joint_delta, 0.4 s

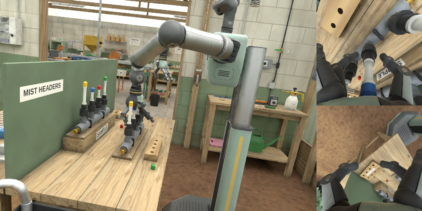R joints 133 69 -131 117 -83 12 -8, 434 -401 283, 1 0 -100, -78 62 0, 47, tips 0 -33 129, 23 103 129, 0 31 130, -23 103 129. L joints 99 50 -122 109 -64 -2 5, 473 280 121, 0 -1 -100, 79 61 -1, 51, tips 0 35 145, 23 -102 129, 0 -33 146, -23 -102 130. Torso joints 817. Base. Camera 238 1387 483, 10 -97 -22, -98 -13 12

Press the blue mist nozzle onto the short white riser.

R501497501497499504499499t500500500i500500500m500500500r500500500 L499498499500497501502501t500500500i500501501m500500500r500499499 T498 B500500500
